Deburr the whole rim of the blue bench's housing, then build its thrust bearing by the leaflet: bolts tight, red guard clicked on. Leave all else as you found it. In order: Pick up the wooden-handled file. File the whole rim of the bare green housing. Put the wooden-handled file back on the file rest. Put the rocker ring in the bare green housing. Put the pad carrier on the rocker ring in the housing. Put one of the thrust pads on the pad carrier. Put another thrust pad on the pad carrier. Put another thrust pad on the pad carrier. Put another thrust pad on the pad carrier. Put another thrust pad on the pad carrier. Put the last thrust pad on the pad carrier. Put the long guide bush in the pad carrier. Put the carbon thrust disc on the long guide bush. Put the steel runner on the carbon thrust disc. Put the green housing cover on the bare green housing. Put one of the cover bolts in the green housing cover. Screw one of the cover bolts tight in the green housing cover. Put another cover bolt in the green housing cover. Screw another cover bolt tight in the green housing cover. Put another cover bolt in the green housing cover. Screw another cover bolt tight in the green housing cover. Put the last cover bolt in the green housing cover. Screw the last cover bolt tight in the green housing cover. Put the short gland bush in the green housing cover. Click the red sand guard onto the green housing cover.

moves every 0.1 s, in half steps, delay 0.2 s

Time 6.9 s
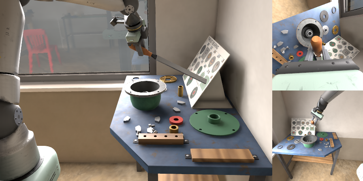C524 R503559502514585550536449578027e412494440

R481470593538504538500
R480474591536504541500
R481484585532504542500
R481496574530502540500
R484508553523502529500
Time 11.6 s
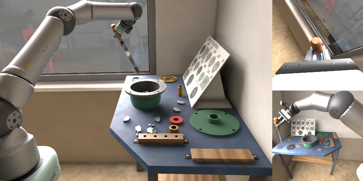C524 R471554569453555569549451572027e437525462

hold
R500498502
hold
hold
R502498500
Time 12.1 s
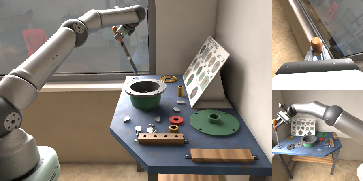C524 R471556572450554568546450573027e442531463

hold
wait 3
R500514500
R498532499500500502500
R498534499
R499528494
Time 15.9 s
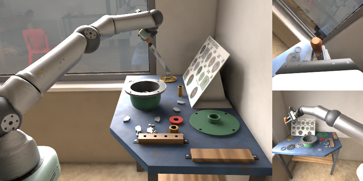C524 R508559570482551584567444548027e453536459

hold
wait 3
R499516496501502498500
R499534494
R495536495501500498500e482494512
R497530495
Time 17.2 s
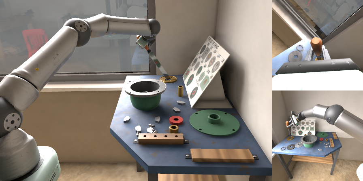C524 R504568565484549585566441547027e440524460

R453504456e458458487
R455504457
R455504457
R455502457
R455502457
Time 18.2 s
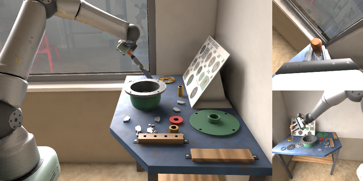C524 R482569545484549586565440546027e422503449

hold
hold
R498484500
R501466504
R516456517497500503500
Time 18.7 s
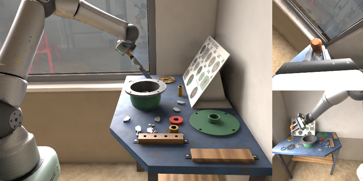C524 R482568544484550585566441547027e422502449

R535456533500504500500
R548460548499506502500e523532527
R553462559499506502500e535548537
R561470566499508502500e550560536
R563474565499508502500e563572530
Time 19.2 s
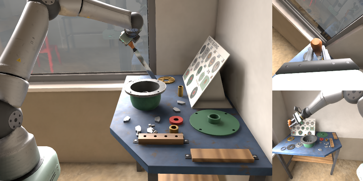C524 R490558553483553583570447548027e428509454

R558480562499508502500
R553490557499508502500
R539500544
R527512527502504500500
R511508512
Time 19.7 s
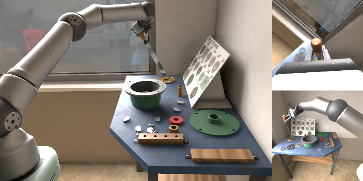C524 R505554570487557581575452546027e449532460

R503500503
hold
hold
R500498500501500498500
hold
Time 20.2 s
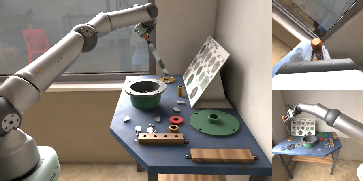C524 R507555572488556582575451544027e451535460

hold
R502498500502500500500
hold
hold
hold
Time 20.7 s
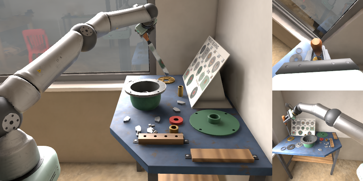C524 R507555572489555582575450544027e450535460

hold
R500516502
R500534502501498498500
R500540502
R500532498
R494522491
R489514486
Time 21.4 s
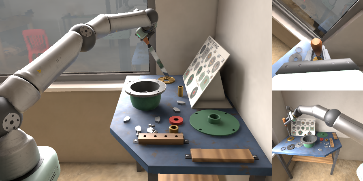C524 R507562572488555583574450544027e449535462

R485508481499500502500
R483504479495498505500
R480502478493498506500
R480502478
R480502478495498505500e479482499
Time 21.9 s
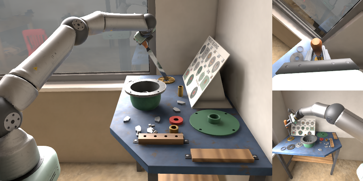C524 R504565568488554583573448544027e441527461

R480500476494496508500
R479498474494496508500
R481498472494496510500
R479498470494494510500
R476498467494494508500
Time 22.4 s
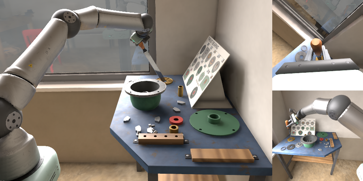C524 R499564562486555582572449547027e436520459

R473496463492492508500
R475496463492492510500
R477498464494494510500
R479498470494494508500
R486498483
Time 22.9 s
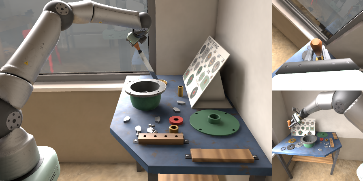C524 R493563553479556580571452552027e432512455

hold
hold
R498502499495500505500
hold
R497502488
R495502481e494496499
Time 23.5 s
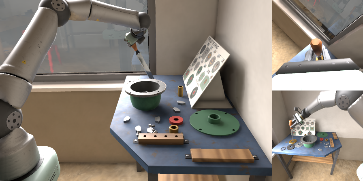C524 R491563550477557579570454554027e432511454

R494502477
R493500479
R496500484
hold
hold
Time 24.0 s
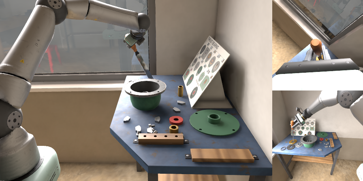C524 R490563546477556579570453554028e429508452

hold
R503482505
R509462512
R518440514495500503500
R526430514497502495500
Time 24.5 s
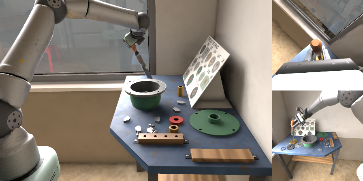C524 R491561547476558578571455555027e431509453

R525438510494504483500
R519458504486508477500
R508486492475510471500
R497512480463510466500
R488530474459510467500e437508527
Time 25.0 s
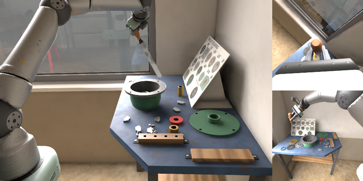C524 R497547548487569571568454557027e430510454

R485542471457508467500
R484550469454508470500
R484552467450508473500
R484556467451508475500
R482562467451508475500
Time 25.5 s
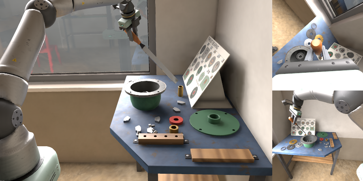C524 R493557541517592536561462569027e414515462

R480566468449508477500
R482570467447508478500
R482580469447508478500
R481590472450508481500e477596540
R484594477459506485500
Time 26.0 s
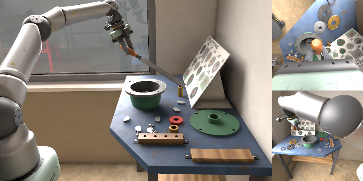C524 R488575532539591488561484578027e405533473

R490588484471504488500
R494566491482502494500
R497544497491500498500
R500520498
hold
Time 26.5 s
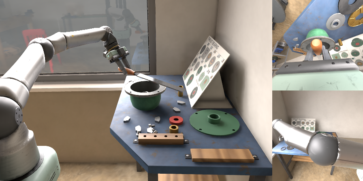C524 R485598528547579461564500577027e402551479

hold
R500498498
hold
R500498500497500497500
hold
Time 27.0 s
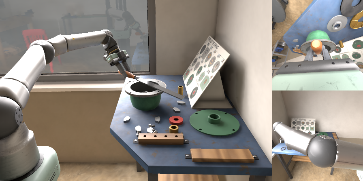C524 R485599527547579461563501577027e402551479

hold
hold
hold
hold
R500516498497500495500
R498532499493500489500
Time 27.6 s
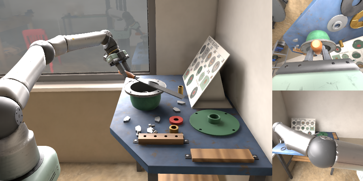C524 R485599527548578460563501577027e402551479

R498532500
R500520500
R500512500
hold
R500504500
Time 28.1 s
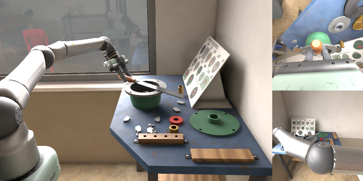C524 R485606527552574457563500577027e401557480

hold
R500504500503500503511
hold
R500502500
hold
R500500500503500503500
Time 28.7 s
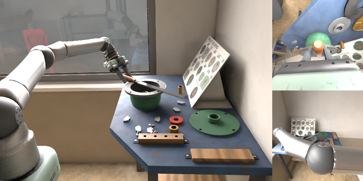C524 R485606527551575458563500577038e400556480

R498500500517500521500
R497500503534500541500
R496502501546500557500e540408476
R497504503553500568500
R497500503556500571500
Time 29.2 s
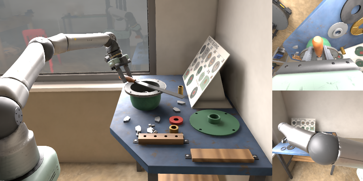C524 R484607528528593477563500577038e405543477

R497498503558500571500e595434459
R495500503557500569500
R495498503556500571500
R499496502556500571500
R500496502555500565500
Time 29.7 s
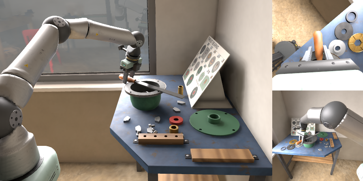C524 R483607528464588529563501577038e431527466

R502498500543500551500e583536476
R501498498530500538500
R500500500515500521500
hold
hold
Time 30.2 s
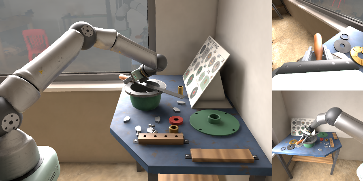C524 R483606529434552554563500577038e451534459

hold
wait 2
R498502499
hold
R500500500
hold
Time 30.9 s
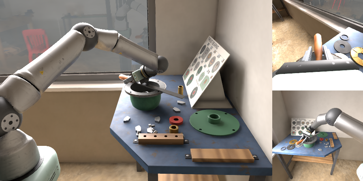C524 R483606529433551554563501577038e451534459

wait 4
R499500504502500500500
R500500508502502500500
hold
hold
R500500500500500500462
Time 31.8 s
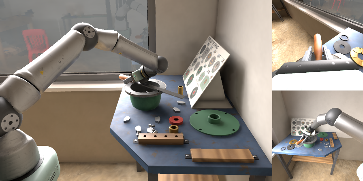C524 R483606529434551555564500577038e451534459

hold
hold
hold
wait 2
R498480500
R496462501
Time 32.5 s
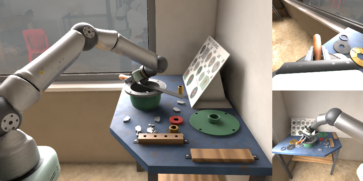C524 R483606530434551555564500577027e451534459

R481464507497496497500
R460478514494492493500
R432494524489488490500
R411504531485484487500e432486526
R401516534484480485500e430498533
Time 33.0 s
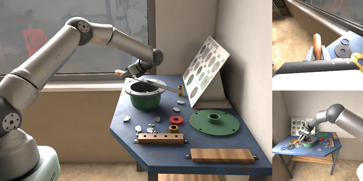C524 R474600533433556549560501580027e444528460

R403526533485480487500
R414536529485484489500
R426544526488486491500
R452542515492490494500
R477532507497494497500
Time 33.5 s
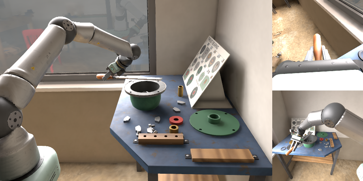C524 R449608541433568529546507589027e428530468

R494518501
R498504500500500498500
hold
hold
hold
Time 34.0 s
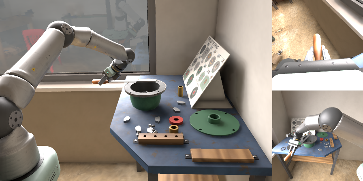C524 R446613542434570527544507590027e427532470

hold
hold
R502496501
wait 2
R500500498
hold
R500504500500500500500
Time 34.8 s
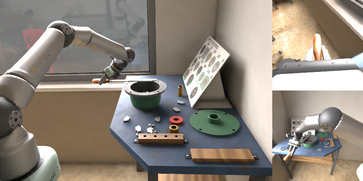C524 R446613543434570527544507590027e427532470

R500514500501500504500
R500522500502500508500
R501524498504502507500
R540512476503500505500e531518499
R610494435500494508500e571526485
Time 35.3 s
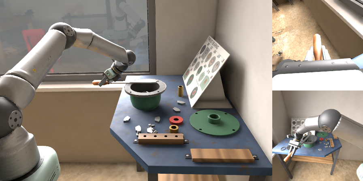C524 R447616543433569528544507589027e428534470

R624486425500494510500
R566496458
R466518504502498508500
R373534536499496504500
R359536540499494504500
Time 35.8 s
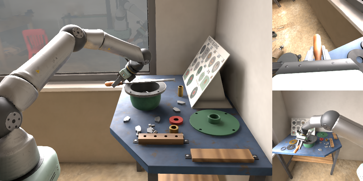C524 R465612532432569525540506591027e437535468

R424524518503498512500
R526502481503500514500e531518501
R614486444503498512500e581526485
R627486439e592528480
R569498463e559522488
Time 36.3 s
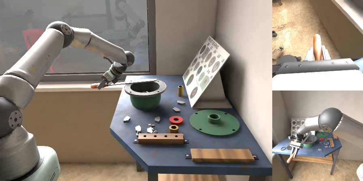C524 R451616535432571521536506593027e432534469

R467518502500500508500
R374534532499496504500
R356536536
R422524517501498512500
R529502483e534516498
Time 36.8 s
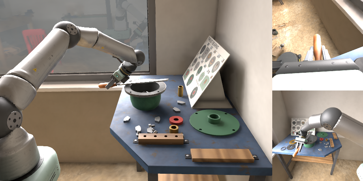C524 R447616533432570521534505594027e426531469

R618486451503502512500e582528489
R629486445
R568498467501502512500
R470518505500500508500
R376534533501500504500
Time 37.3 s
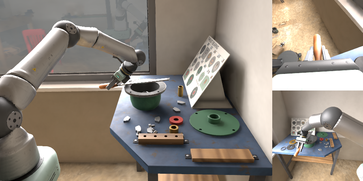C524 R463613526432570521534504594027e436533467

R361536537
R424524518502500510500e472506513
R527504485503500514500e531518501
R616488452503500512500e586526488
R631484444e594526482
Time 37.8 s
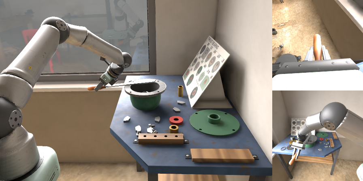C524 R445617531433571521533503594027e425529469

R572496466
R470518503500502508500
R376536533499500504500
R359536538e426490518
R424524518503500512500e470506511
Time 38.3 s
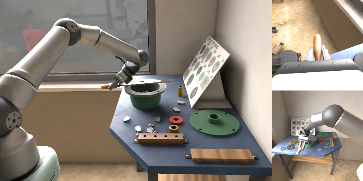C524 R455614526433570523533502594027e428528467

R527502485e535516500
R618486451e587524487
R631484444503502512500e595526486
R568498467
R468518505500500508500
